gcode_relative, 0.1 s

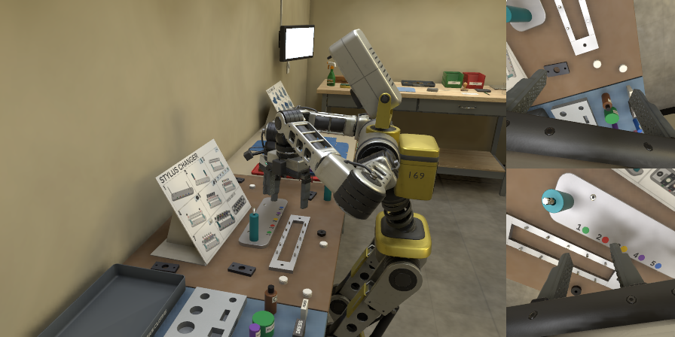R 375 108 149, 6 6 -100, 64 -77 -1, 50. L 279 316 241, 0 0 -100, -86 51 0, 110. Base. Camera 87 1332 707, 26 -90 -35, -96 -27 0

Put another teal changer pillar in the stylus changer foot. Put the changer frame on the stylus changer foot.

T1 G91 G1 X-9.8 Y-21.1 Z-1.0 A-1.0 B1.1 C-1.5 S51.5
T2 G91 G1 X0.7 Y-10.0 Z-8.9 A0.0 B0.0 C1.8 S110.0
